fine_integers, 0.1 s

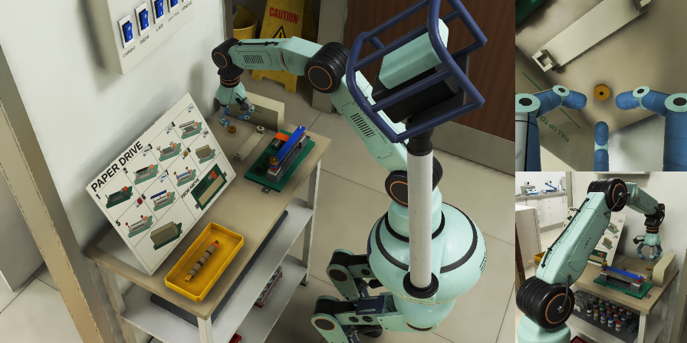R 553 -156 57, -1 0 -100, 94 33 -1, 38, tips 0 -27 133, 24 13 132, -23 14 133. Base. Camera -7 1120 1272, 24 -65 -72, -94 -34 0
55277,-15634,5657,-18150,-25559,101,3827,0,-2710,13264,2355,1349,13230,-2333,1391,13274,0,0,0

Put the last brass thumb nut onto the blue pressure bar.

55578,-15843,4057,-17503,-26068,-9,3834,0,-2682,13177,2334,1342,13218,-2284,1432,13195,1,2,0
